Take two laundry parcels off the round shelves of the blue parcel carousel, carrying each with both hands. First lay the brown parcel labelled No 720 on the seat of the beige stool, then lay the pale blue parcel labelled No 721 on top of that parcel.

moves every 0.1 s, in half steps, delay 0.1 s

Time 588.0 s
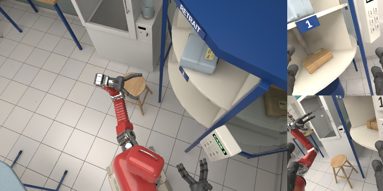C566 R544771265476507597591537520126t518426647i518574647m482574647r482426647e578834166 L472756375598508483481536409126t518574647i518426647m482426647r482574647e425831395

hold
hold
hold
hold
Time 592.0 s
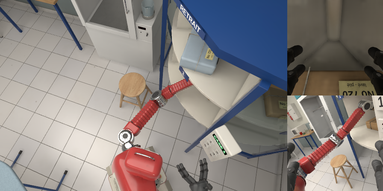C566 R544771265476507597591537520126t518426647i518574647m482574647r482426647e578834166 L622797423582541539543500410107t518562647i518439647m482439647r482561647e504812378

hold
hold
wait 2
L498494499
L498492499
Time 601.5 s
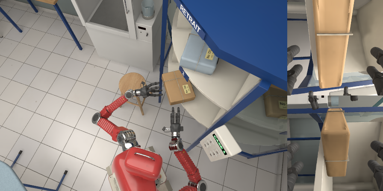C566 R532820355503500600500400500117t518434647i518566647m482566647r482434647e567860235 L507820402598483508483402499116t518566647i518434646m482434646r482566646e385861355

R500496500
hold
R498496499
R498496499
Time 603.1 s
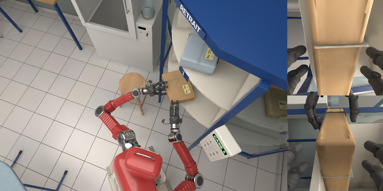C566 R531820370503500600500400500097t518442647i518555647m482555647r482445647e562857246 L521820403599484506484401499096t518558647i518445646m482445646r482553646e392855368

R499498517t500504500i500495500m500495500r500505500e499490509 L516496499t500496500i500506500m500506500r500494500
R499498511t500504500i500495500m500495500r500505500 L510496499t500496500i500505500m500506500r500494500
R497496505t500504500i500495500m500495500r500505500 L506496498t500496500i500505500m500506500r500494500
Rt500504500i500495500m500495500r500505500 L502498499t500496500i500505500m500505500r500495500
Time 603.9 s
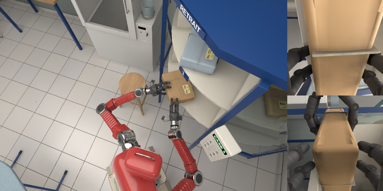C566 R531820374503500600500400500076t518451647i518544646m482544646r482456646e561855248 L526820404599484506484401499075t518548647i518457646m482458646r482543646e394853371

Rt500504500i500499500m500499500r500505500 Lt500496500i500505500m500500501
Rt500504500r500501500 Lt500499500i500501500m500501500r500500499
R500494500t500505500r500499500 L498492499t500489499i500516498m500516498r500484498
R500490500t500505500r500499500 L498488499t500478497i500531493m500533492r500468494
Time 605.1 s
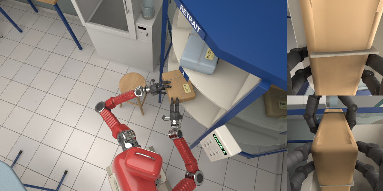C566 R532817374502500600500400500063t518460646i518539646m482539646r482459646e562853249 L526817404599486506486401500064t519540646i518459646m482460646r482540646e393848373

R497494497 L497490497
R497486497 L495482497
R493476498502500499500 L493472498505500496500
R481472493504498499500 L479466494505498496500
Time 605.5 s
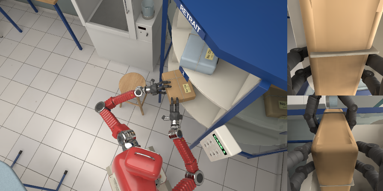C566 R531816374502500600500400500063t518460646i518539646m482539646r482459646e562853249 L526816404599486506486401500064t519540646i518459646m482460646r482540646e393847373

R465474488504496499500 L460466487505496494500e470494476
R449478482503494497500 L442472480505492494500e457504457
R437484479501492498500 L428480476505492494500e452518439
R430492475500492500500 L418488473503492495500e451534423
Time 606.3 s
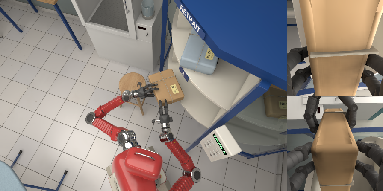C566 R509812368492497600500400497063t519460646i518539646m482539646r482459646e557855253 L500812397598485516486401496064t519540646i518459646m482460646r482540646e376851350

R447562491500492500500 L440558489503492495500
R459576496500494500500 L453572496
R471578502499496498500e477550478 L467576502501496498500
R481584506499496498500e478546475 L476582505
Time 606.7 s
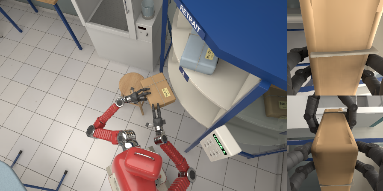C566 R497825367487497599500400497063t518460646i518539646m482539646r482459646e550865252 L487825395596484521485401494064t519540646i518459646m482460646r482540646e377867329

R487588506e477548472 L483584507501498496500
R493588511500498500500e475548472 L493586511
R499588511e473544473 L497584511503498497500
R503578510 L501574510
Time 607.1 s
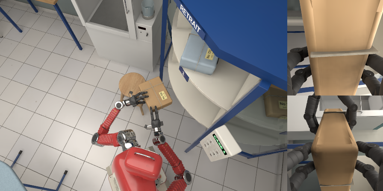C566 R494844369485497599499400497063t518460646i518539646m482539646r482459646e545876246 L483844397596484523485401495064t518540646i518459646m482460646r482540646e384879317

R502568508 L503564510501500498500
R502554508 L505552509
R504538505 L504536507
R502520501 L502516501
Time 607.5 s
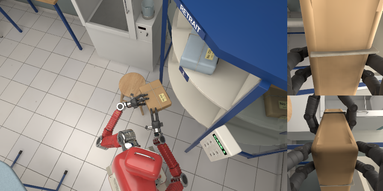C566 R494860371484497599500400497063t518460646i518539646m482539646r482459646e539883242 L483860399596484524485401494064t519540646i518459646m482460646r482540646e391885313

L500502500
hold
hold
R499500498 L500496500
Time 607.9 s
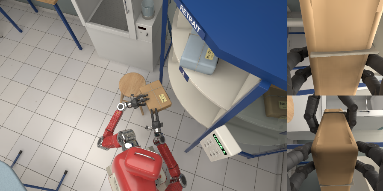C566 R495863372484497599499400497063t518460646i518539646m482539646r482459646e537884241 L484863400596484524485401494064t518540646i518459646m482460646r482540646e392886313

R499510498e493520498 L500506500e508514498
R501524498498500501500e487542498 L500520500501500498500e511528496
R502536499e482558497 L500532500e515542495
R499544498e480564496 L500540500e520548492
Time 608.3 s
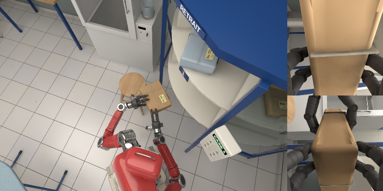C566 R495866372484497599500400497063t518460646i518539646m482539646r482459646e536889241 L484866400596485524486401495064t518540646i518459646m482460646r482540646e393888312

R499550498500500500500e479564494 L499546498e522550491
R499544498e484560496 L499540498501500498500e520548492
R499538498e491556499 L500534500e517546495
R499536498500500500500e492554500 L500532500503500497500e516544497
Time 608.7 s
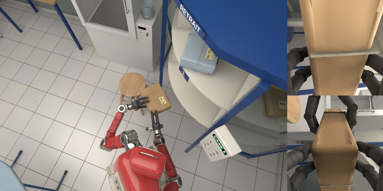C566 R495877372484498599501400498063t518460646i518539646m482539646r482459646e531902240 L484877400596486524486401495064t519540646i518459646m482460646r482540646e395897311

R499540498e492554500 L500536500e515544495
R499540498e492554500 L499536498e517546495
R499536498e492552500 L499534498e517544495
R499536498e492552500 L499532498e517544495
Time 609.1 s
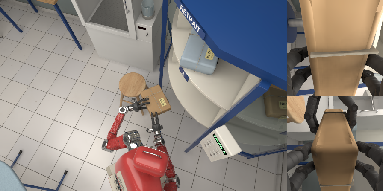C566 R495886372484497599501400498063t518460646i518539646m482539646r482459646e529914240 L484886400596486524487401495064t518540646i518459646m482460646r482540646e397906310

R499534498e492552502 L500532500e517544495
R499536498e492552502 L500532500e518546497
R498538499e490552501 L498534499e519546494
R498536499e487552500 L498532499e519544494
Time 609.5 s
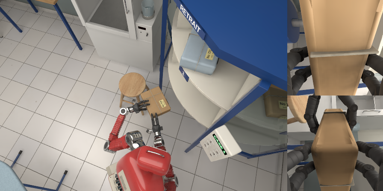C566 R495895372484497599501400498063t518460646i518539646m482539646r482459646e528925241 L484895400596486524487401495064t518540646i518459646m482460646r482540646e400914309

R499532498e488550502 L500528500e518544497
R499524498501500498500e489548504 L500522500503500495500e516542497
R499514498e489538504 L499512498e514534498
Re490518501 L499498498503500495500e514522498
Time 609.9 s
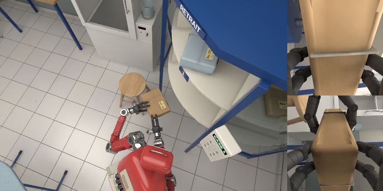C566 R495903372484497599500400497063t518460646i518539646m482539646r482459646e525936241 L484903400596485524486401495064t518540646i518459646m482460646r482540646e402923308

Le512512498
hold
hold
hold
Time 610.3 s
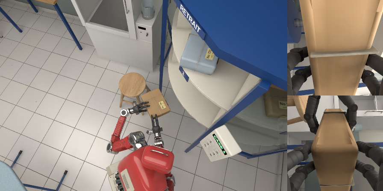C566 R495903372484497599500400497063t518460646i518539646m482539646r482459646e524938241 L484903400596485524485401494064t518540646i518459646m482460646r482540646e403925308

R498498499 E503502
E519515
E542533
E556544
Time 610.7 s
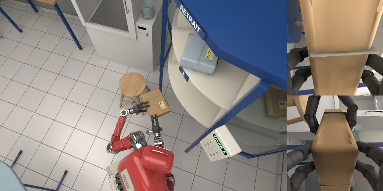C566 R495903372484497599500400497063t518460646i518539646m482539646r482459646e523938241 L484903400596485524486401494064t518540646i518459646m482460646r482540646e403925308

E551540
hold
hold
hold
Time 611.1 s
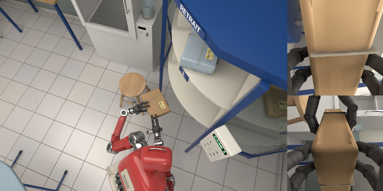C566 R495903372484497599500400497063t518460646i518539646m482539646r482459646e523939241 L484903400596485524486401494064t518540646i518459646m482460646r482540646e403925308

hold
hold
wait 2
R494504500500496498500 L490500499502496496500
R486510501500492498500 L478508499502492496500
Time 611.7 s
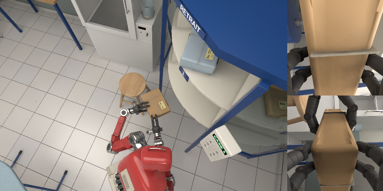C566 R495903372484497599500400497063t518460646i518539646m482539646r482459646e523939241 L484903400596485524486401494064t518540646i518459646m482460646r482540646e403925308

R478520505500488500500 L466518498502488496500
R472526505498484500500 L458522498502484496500
R466534508498480500500 L448532497500480498500
R463538512498476500500 L440538497500478498500
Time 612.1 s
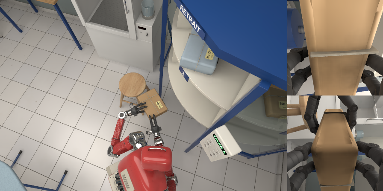C566 R490908373474497597500400497063t518460646i518539646m482539646r482459646e528937242 L476909400593484534486401493064t519540646i518459646m482460646r482540646e405925301

R459542514498476498500 L436542497500476496500
R459542514496476498500 L438542497500476496500
R459544514496476498500 L440544497500476496500
R463544516498476500500 L444544499500478496500
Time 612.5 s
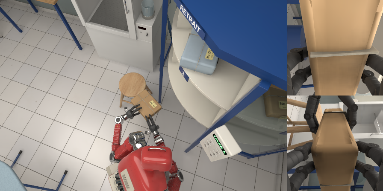C566 R480918376458499591500400499063t518460646i518539646m482539646r482459646e539931248 L462919400586485550487401493064t519540646i518459646m482460646r482540646e410926290

R467544514498480500500 L452542498502480498500
R475538511498484498500 L464534500502484498500
R482528509500490498500 L474526499502490496500
R488522507500494498500 L482518501504494496500
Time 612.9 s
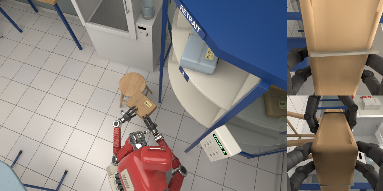C566 R474928379446500584500400500063t518460646i518539646m482539646r482459646e545922257 L452929400578486561488401492064t519540646i518459646m482460646r482540646e416927283

R494514502 L492510502
R498510502500498500500 L496506502
L498500500502500498500
hold
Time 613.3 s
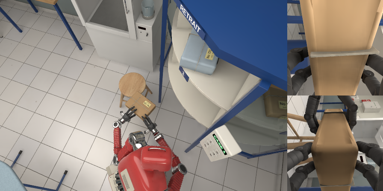C566 R472931380444499583500400499063t518460646i518539646m482539646r482459646e545920260 L450932401577485562488401491064t518540646i518460646m482460646r482540646e418928284

L498496500
hold
R500498498t500522496i500469493m500469493r500532493
Rt500507499i500489499m500489499r500511499
Rt500499500i500500501m500500501r500500501
Ri500501500m500501500r500499500
hold
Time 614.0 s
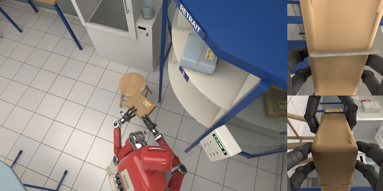C566 R472932380444499583500400499066t518458646i518540646m482540646r482458647e545920260 L450932401577485562488401491064t518540646i518460646m482460646r482540646e418929284

Rt500500499i500500499m500500499r500500499
Rt500498500i500502500m500502500r500498500
Rt500494500i500507500m500507500r500494500
Rt500489500i500511500m500511500r500490500
Rt500489500i500512500m500512500r500489500
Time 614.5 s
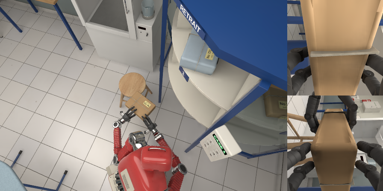C566 R472932380444500583500400500075t518454646i518545646m482545646r482454647e545920260 L450932401577485562488401491064t518540646i518460646m482460646r482540646e418929284

Rt500490500i500512500m500512500r500489500
Rt500490500i500511500m500511500r500489500
Rt500490500i500511500m500511500r500489500
Rt500492500i500509500m500509500
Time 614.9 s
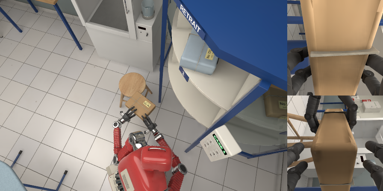C566 R472932380444500583500400500103t518440646i518559647m482559647r482440647e545920260 L450932401577485562488401491064t518540646i518460646m482460646r482540646e418929284

hold
hold
hold
L500494500500500496500
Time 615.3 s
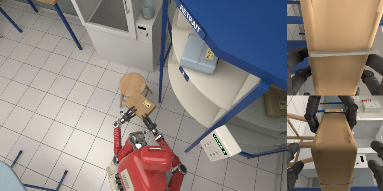C566 R472932380444500583500400500117t518434646i518566647m482566647r482434647e545920260 L450932401577485562488401491064t518540646i518460646m482460646r482540646e418929284

hold
L498494502
L494496506
R502496496 L487494515502498496500
R505496490 L479494521
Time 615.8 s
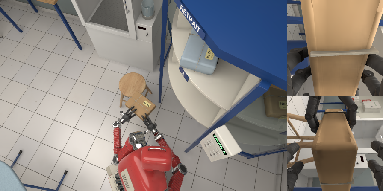C566 R472932380444500583500400500117t518434646i518566647m482566647r482434647e545920260 L450932401577485562488401491064t518540646i518460646m482460646r482540646e417929284

R513498481 L471492530500498498500
R517498473 L464492536500496498500
R520496467 L458494544
R522496465 L456494548502496496500
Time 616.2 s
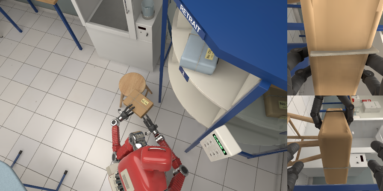C566 R475932376444500583500400500117t518434646i518566647m482566647r482434647e548921256 L444932408576485564488401491064t518540646i518459646m482460646r482540646e414929290

R524496465 L454494548502494498500
R524496465 L452494549502494498500
R522496467 L453494551
R521498471 L453492551500496496500
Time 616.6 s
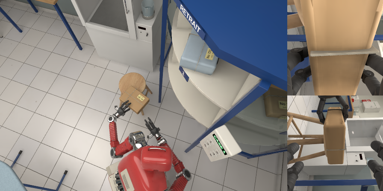C566 R480931369444500583500400500117t518434646i518566647m482566647r482434647e554923249 L434932418574485566488401490064t518540646i518459646m482460646r482540646e410929301

R515496477 L454494548500494498500
R507496486 L453494551502494498500
R504498494 L453494551502494498500
L456494548
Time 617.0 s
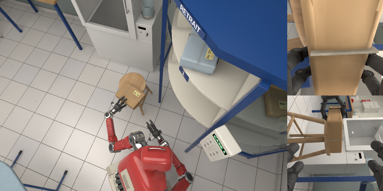C566 R483932364444500583500400500117t518434646i518566647m482566647r482434647e557923244 L424932430572485568488401490064t518540646i518459646m482460646r482540646e406928313

L460496542502496498500
L466496538
L471496530502496500500
L477498523
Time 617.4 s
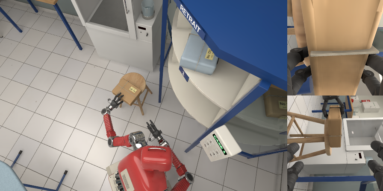C566 R484932364444500583500400500117t518434646i518566647m482566647r482434647e558923244 L415932439571485569489401489064t518540646i518460646m482460646r482540646e404926324

L483498517
L489498511502498498500
hold
L496498502
